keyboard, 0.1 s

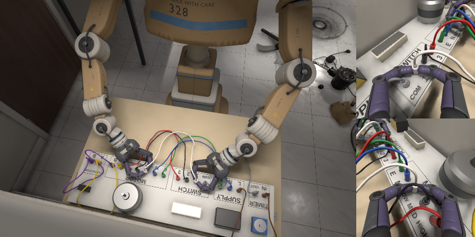R -153 834 197, 56 58 -59, -70 -4 -71, 7, tips 0 -13 130, 0 11 131. L 29 833 161, -71 59 -39, -47 3 88, 7, tips 0 12 129, 0 -12 130. Base. Camera 890, -3 89 45, 100 4 0

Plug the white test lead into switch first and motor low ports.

R> x7 L> x7
